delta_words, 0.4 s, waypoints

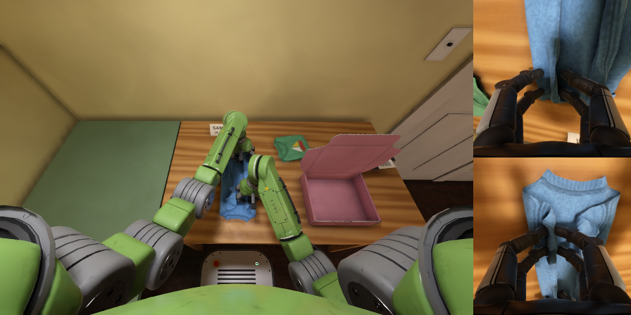R 42 724 266, -14 99 0, -99 -14 0, 10, tips 18 -14 146, 18 12 145, -18 12 145, -18 -13 145. L 37 726 463, 17 98 1, -98 17 0, 25, tips 18 20 147, 18 -21 146, -18 -20 147, -18 20 146. Base. Head 0 57. Camera 749, 0 84 54, 100 0 0

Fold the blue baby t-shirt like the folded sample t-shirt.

R left 5 up 13 open 2t500500500i500502501m500501501r500499500 L left 6 up 13 tipaway 0 open 1t500500500i500500501m500499500r500501501 E500500
